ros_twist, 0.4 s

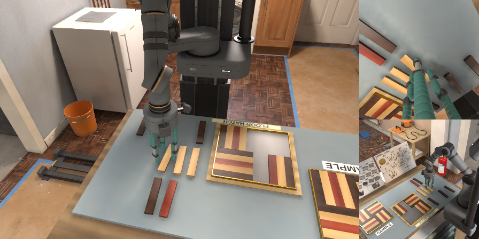R 502 -69 33, 0 -1 -100, -11 -99 1, 47. Base. Camera 1062 117 667, -75 -17 -64, -19 98 -4

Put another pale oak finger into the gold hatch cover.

twist: {linear: {x: 0.000, y: -0.001, z: -0.003}, angular: {x: 0.00, y: 0.00, z: 0.00}}
gripper: {position: 0.026}
cmd_vel: {linear: {x: 0.000, y: 0.000}, angular: {z: 0.000}}
